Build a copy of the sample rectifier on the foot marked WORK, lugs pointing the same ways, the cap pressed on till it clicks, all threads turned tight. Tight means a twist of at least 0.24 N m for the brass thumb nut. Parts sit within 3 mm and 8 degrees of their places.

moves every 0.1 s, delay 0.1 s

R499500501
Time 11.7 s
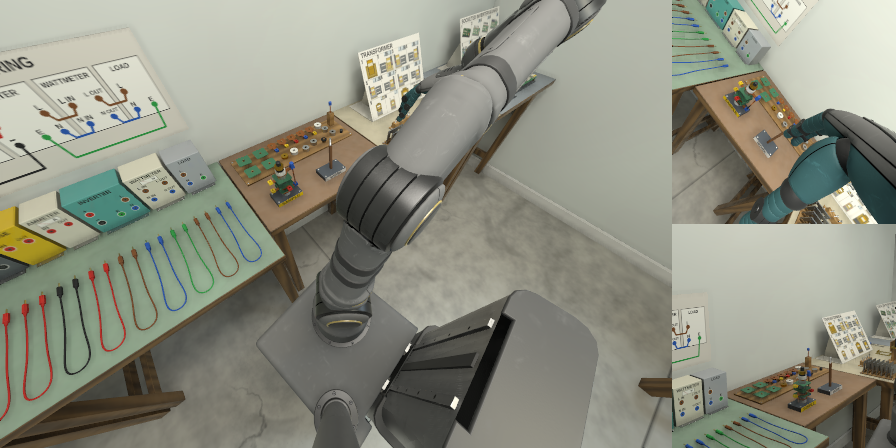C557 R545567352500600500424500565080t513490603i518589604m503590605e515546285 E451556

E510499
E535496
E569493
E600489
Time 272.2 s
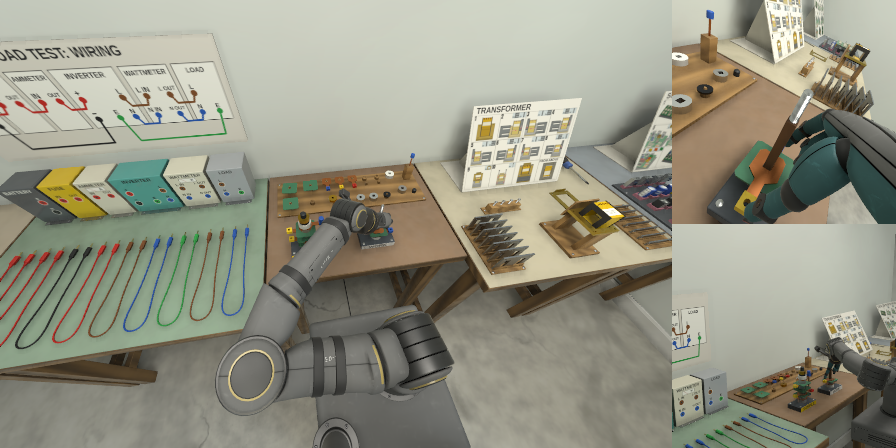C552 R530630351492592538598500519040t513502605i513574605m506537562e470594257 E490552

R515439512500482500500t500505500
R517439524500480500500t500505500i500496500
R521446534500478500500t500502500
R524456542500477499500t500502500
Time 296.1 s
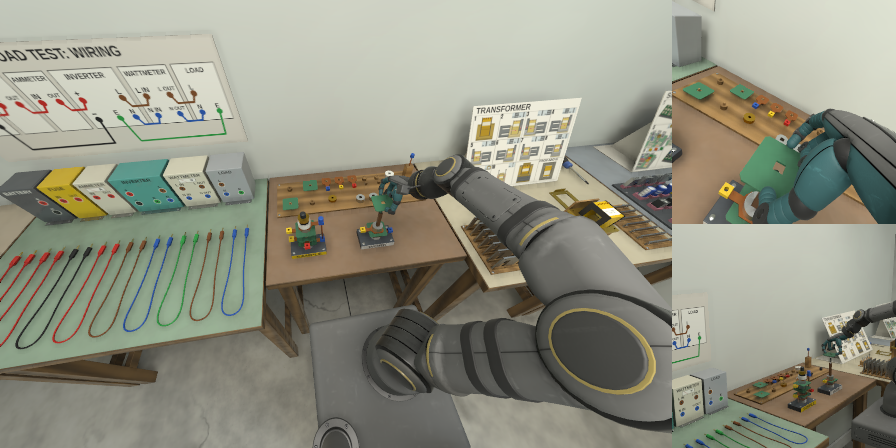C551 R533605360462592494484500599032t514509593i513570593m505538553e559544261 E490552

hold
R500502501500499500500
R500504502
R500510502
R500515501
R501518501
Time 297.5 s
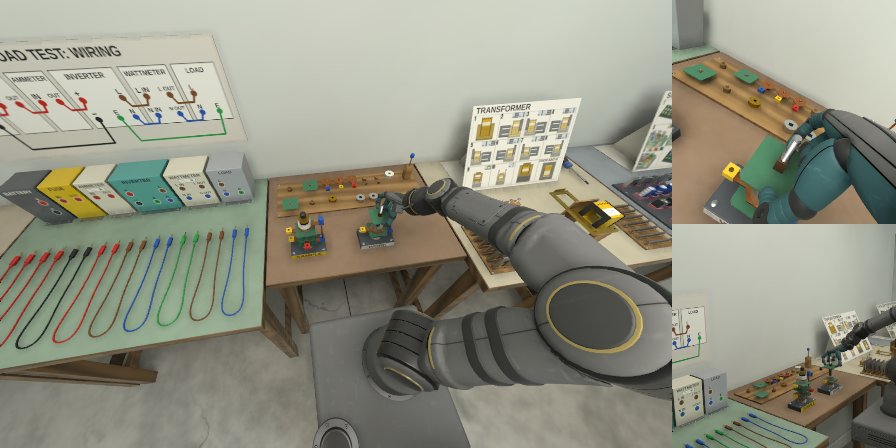C551 R533622360461592493484500599032t514509593i513570593m505538553e564545268 E490552

R500526500
R500516501
hold
hold
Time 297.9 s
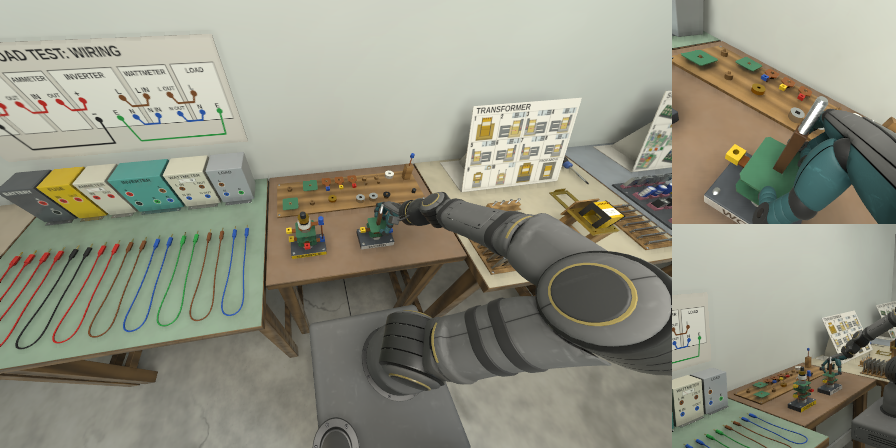C551 R533630360461592493484500599032t514509593i513570593m505538553e567547272 E490552

R500500500
hold
hold
Rt501505500i500495501
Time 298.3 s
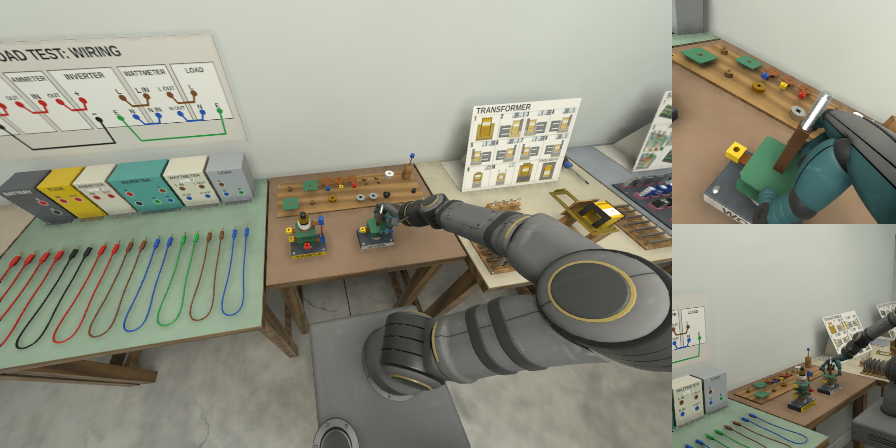C551 R533630360462592493484500599032t514509593i513570593m505538553e566547272 E490552

Rt502501504i499500506m500500501
Rt499494510i499511511m500499504
Rt498485510i499518509m500499507
Rt497482507i500517505m500500506
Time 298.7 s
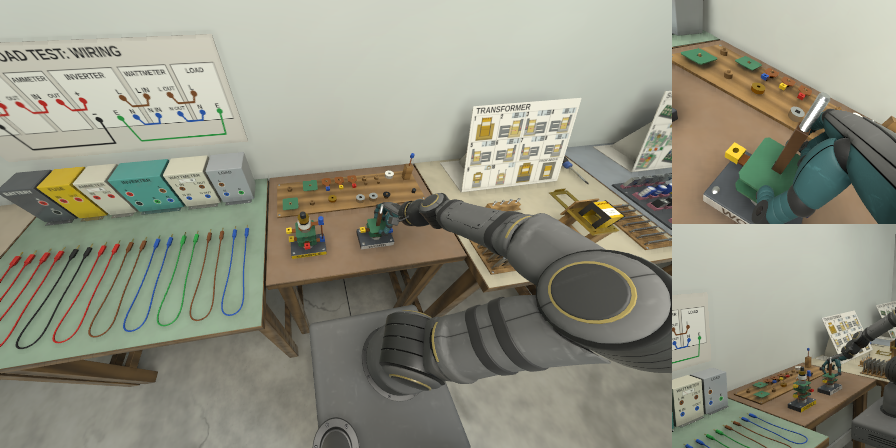C551 R533630360462592494484500599037t514507600i512576602m505537555e566547272 E490552

Rt501487502i501508501m500500505
Rt500493500m500500504
Rt500497499i501500500
hold
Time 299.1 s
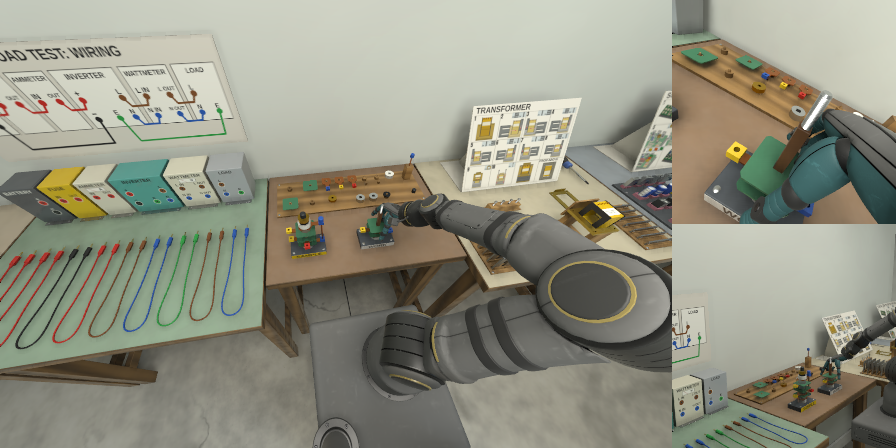C551 R533630360462592493484500599060t513490603i513589604m505537562e566547272 E490552

hold
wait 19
R505488504t500502501i500498501
R510476510
R516464521
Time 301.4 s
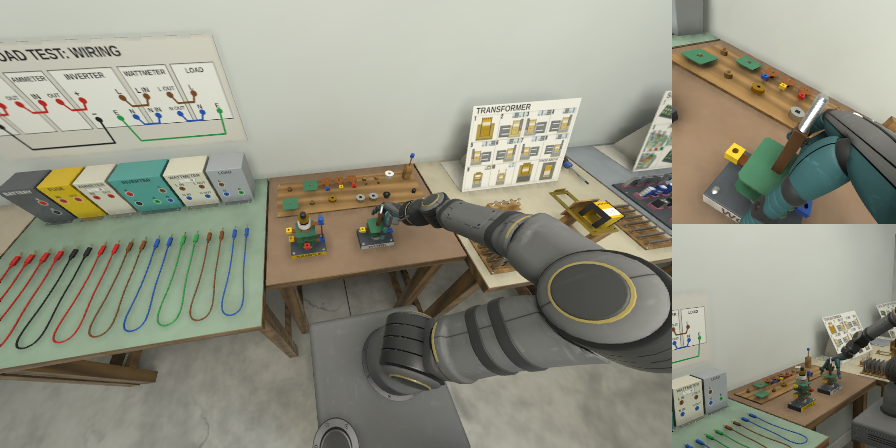C551 R535627361462592493484500599058t512491604i513588604m505537563e565546271 E490552

R517461534
R512470548
R505484559
R496501564
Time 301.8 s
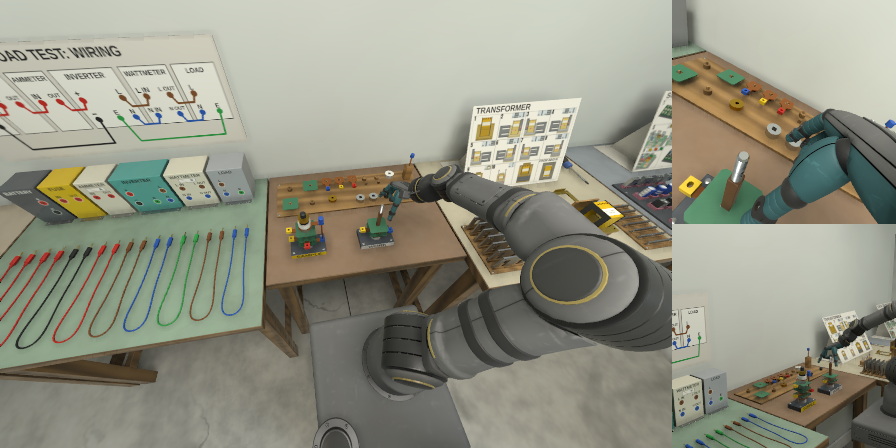C551 R539617374461592493483501599057t512492604i513587605m505537563e564546279 E490552

R490515565
R484525563501501500500
R479530561
R475532560
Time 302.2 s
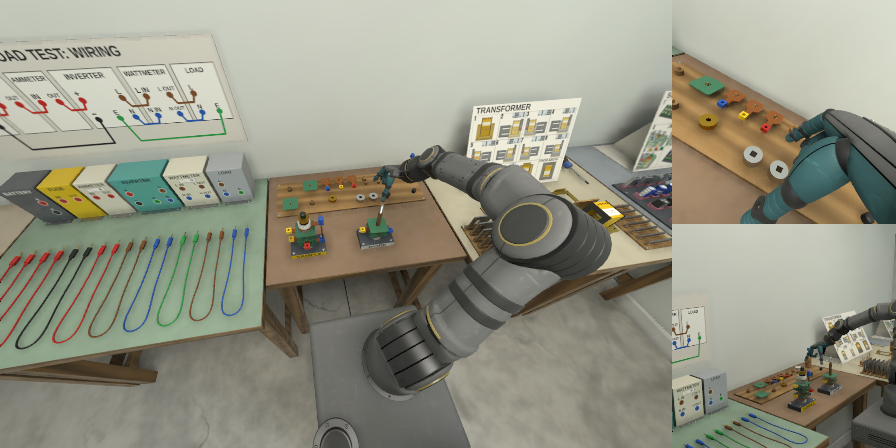C551 R535622395461592493484500599057t512492604i513587605m505537563e567554299 E490552

R473531558
R471528557500502499500e488539554
R471524555e487543549
R476520547e488542541
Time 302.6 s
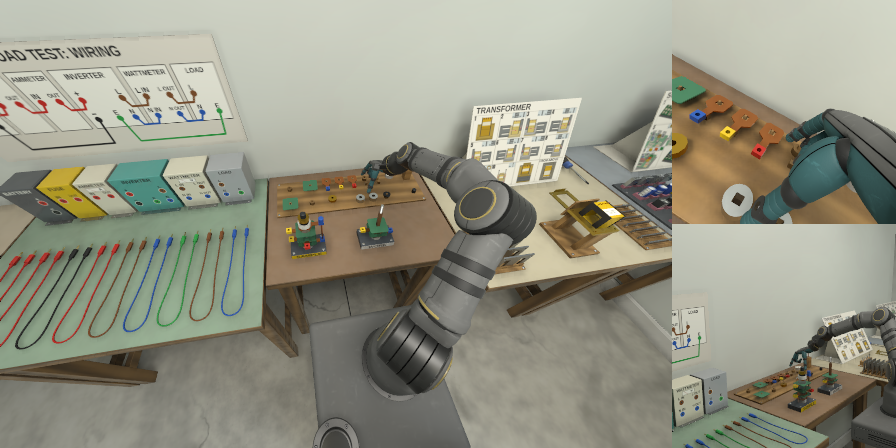C551 R525631413462592493484501599057t512492604i513587605m505537563e564566317 E490552

R483518536e490536530
R491513522
hold
hold
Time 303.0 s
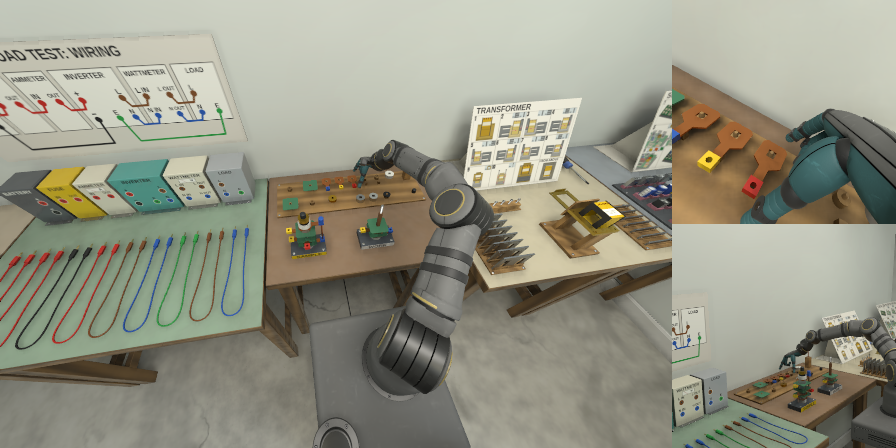C551 R521636423462592493485501599057t512492604i513587605m505537563e561576325 E490552

hold
hold
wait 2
R494505504
R490511507e498513507
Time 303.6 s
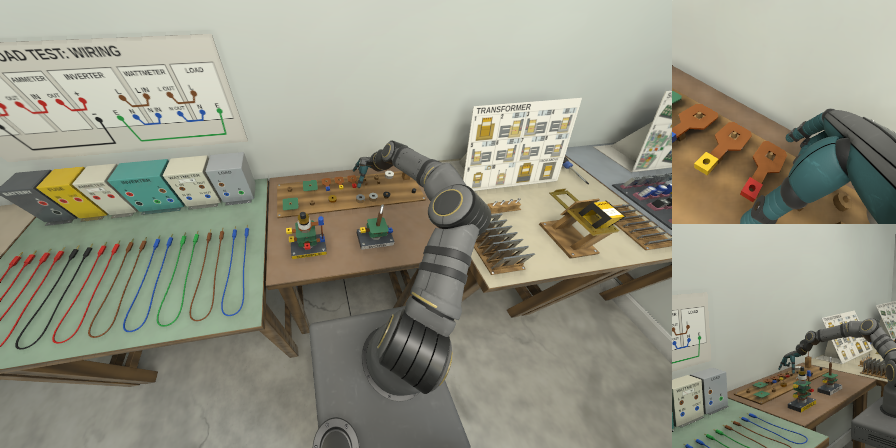C551 R521636423462592494485500599057t512492604i513587605m505537563e561576326 E490552

R489519507e499518509
R494522505e503519507
R498517502
hold
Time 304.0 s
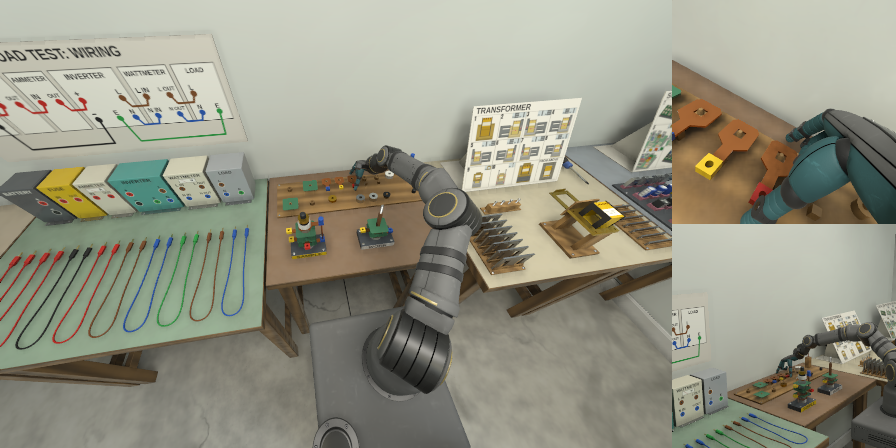C551 R518643425462592494485501599057t512492604i513587605m505537563e561582328 E490552

R500503500
hold
hold
hold
Rt500505501i500495501
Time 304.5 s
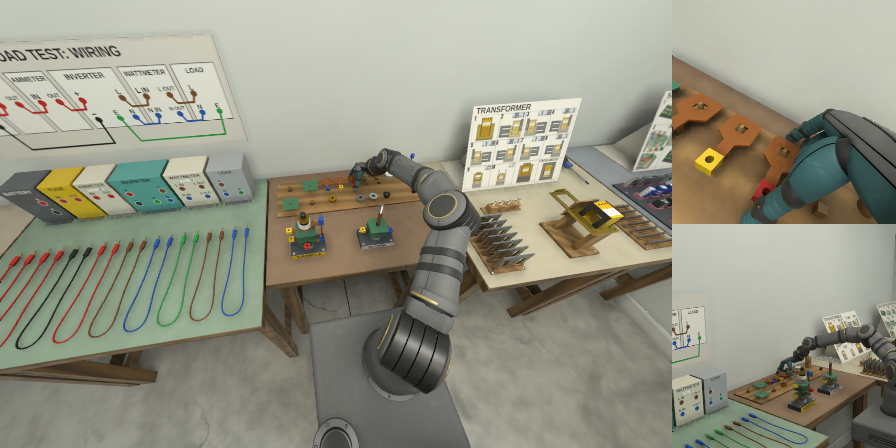C551 R518644425462592494485500599056t512492604i513586605m505537563e561582328 E490552

hold
Rt500505500i500494500
Rt500504500i500496500
Rt500504500i500496500
Rt500501500
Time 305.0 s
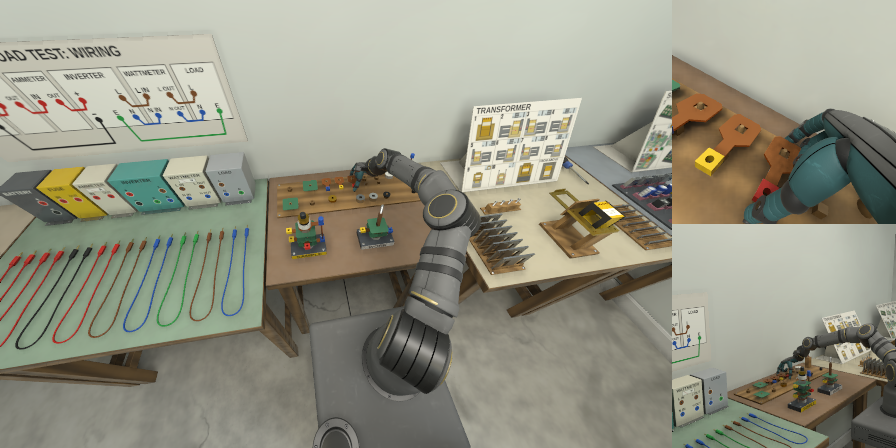C551 R518644425462592494485500599048t513498605i513580605m505537563e561582328 E490552

Rt500506501i500492501m500500498
Rt500512501i500487501m500500497
Rt501515501i501486501
Rt501515501i501486501m500500497
Rt501515501m500500497
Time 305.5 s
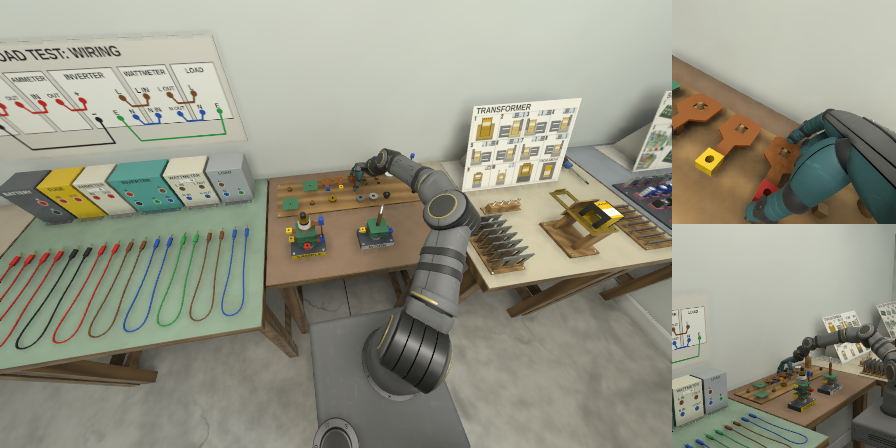C551 R518644425462592494485500599045t513499605i513578606m505537559e561582328 E490552

hold
Ri500486500m500500497
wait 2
Rm500500498
R500498500
R500497500
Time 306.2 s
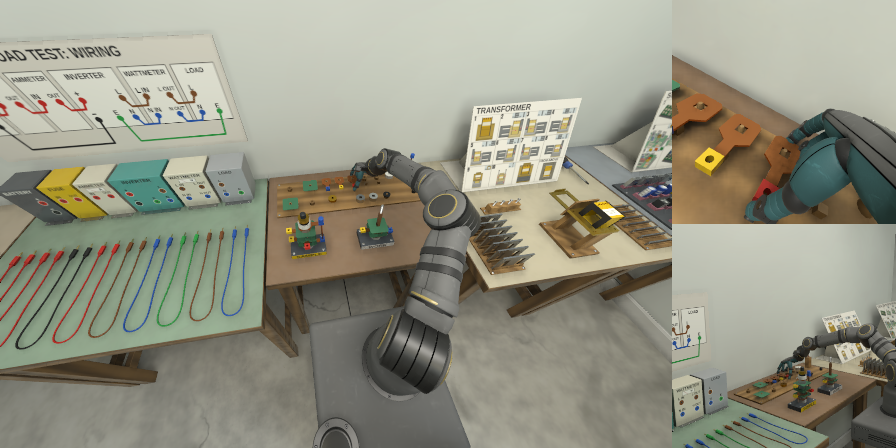C551 R518644425462592494485500599045t513499605i512578605m505537555e561582328 E490552

R500496500t500514501m500501498
hold
hold
hold
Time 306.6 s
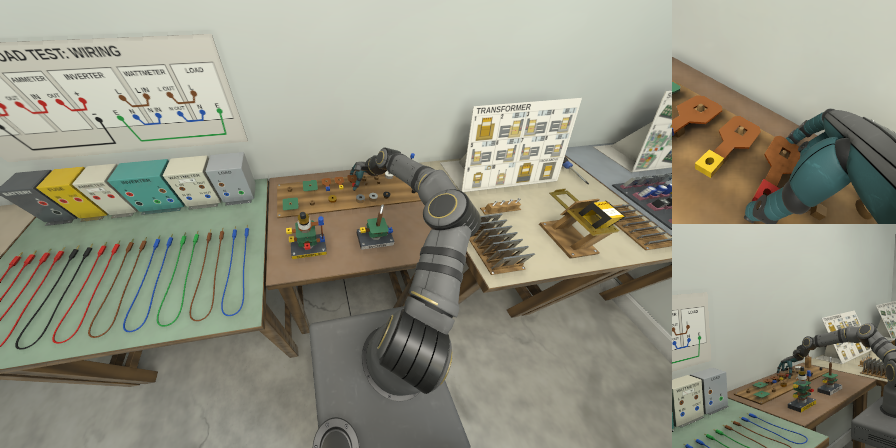C551 R518643425462592494485500599046t513499605i512577605m505538553e561582328 E490552

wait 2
R501496500
R501490499
R500481495
R500473488
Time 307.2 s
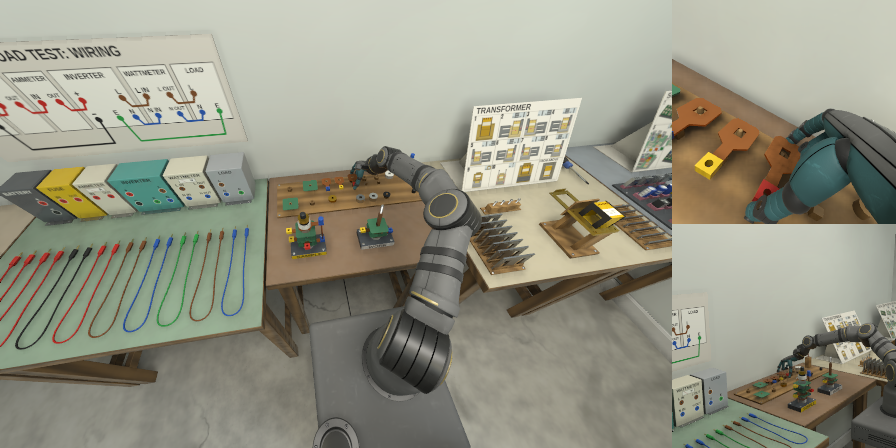C551 R518641424462592494485500599046t512499605i512577605m505538553e561580328 E490552

R500466476
R500462464500500501500
R501461453
R502462445
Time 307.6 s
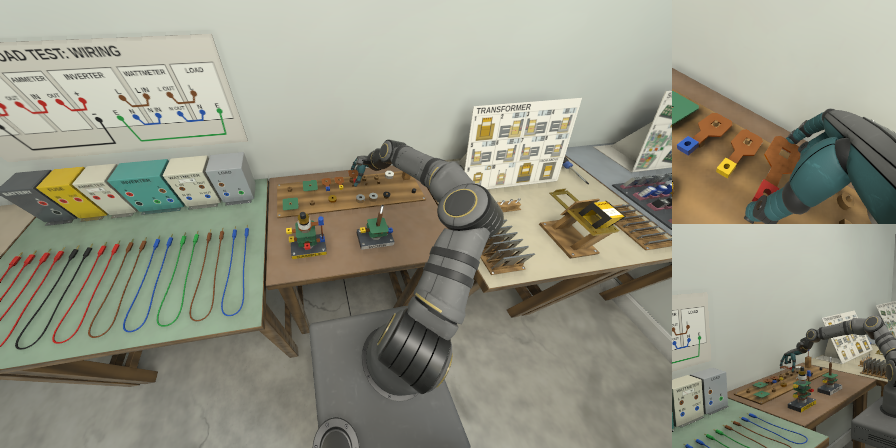C551 R518629415461592495486500599046t512499605i512577605m505538553e565569319 E490552

R504464441
R506465439
R508467438
R510468438
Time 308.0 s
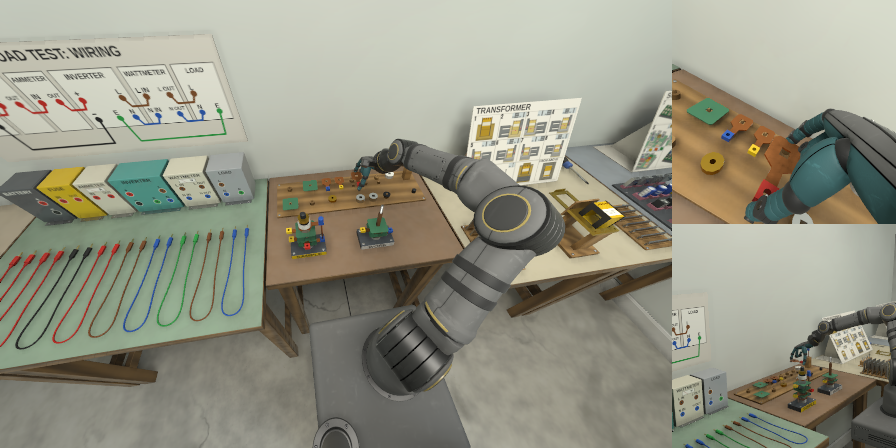C551 R520617395461592495486499599046t512499605i512577605m505538553e568555300 E490552

R512471438
R515472438
R518474438499499500500
R521476439
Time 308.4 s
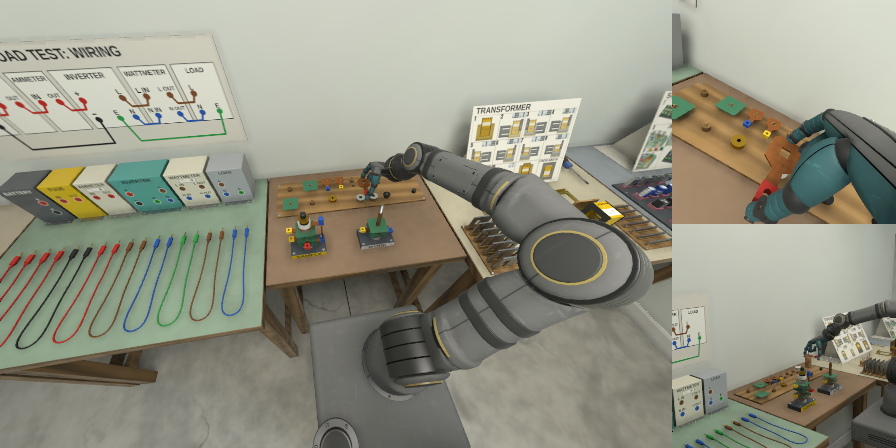C551 R524608375461592495486500599046t512499605i512577605m505538553e569549278 E490552

R523481445
R524487452500499500500
R520498465
R516507477
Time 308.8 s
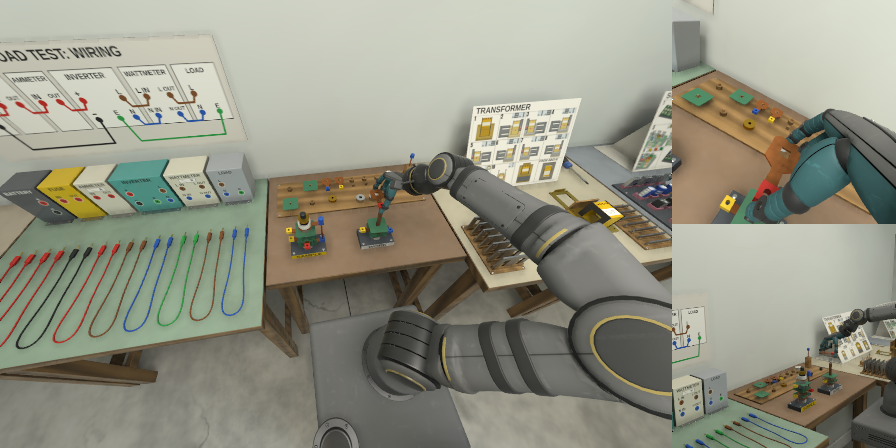C551 R532604359461592495485500599046t512499605i512577605m505538553e573552260 E490552

R509508488
hold
hold
hold
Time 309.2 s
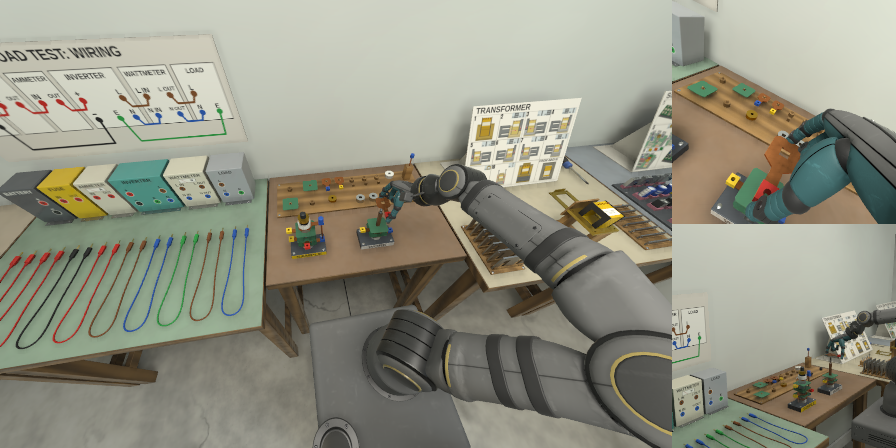C551 R534606355461592494485500599046t512499605i512577605m505538553e574554256 E490552

hold
hold
R500500501
R500500502
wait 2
R500500501
hold
